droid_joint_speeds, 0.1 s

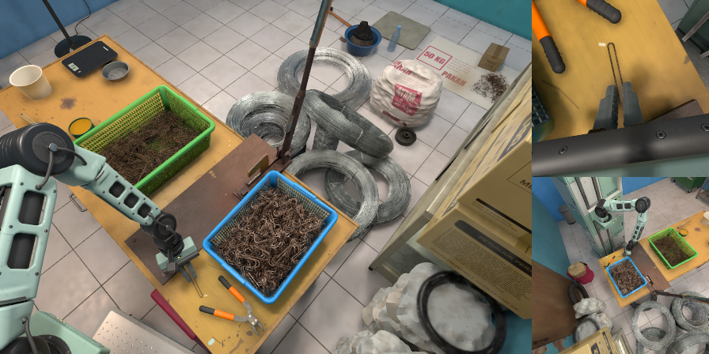R joints -29 70 -27 120 20 17 -64, 535 -190 7, -27 -42 -87, -84 55 0, 8. Torso joints 763. Camera 432 -508 996, 46 23 -86, 43 -90 -1

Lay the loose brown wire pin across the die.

[-0.02, -0.15, -0.05, 0.12, -0.04, 0.02, -0.02, 0.95, 0.001]
